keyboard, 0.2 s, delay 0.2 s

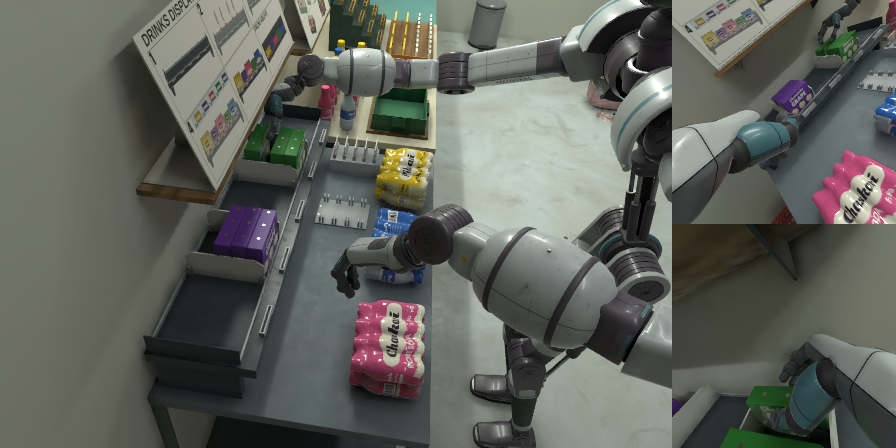R -187 845 1337, -13 63 -77, -99 -1 16, 46, tips 21 24 154, 30 90 155, 6 90 154. L 103 780 679, 0 100 -2, 88 -1 -48, 0, tips 69 -107 92, 30 -90 155, 6 -90 155. Base. Camera 1089, 3 67 74, 100 -5 0

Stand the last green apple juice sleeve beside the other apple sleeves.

R> x2 thumb 0 1 0
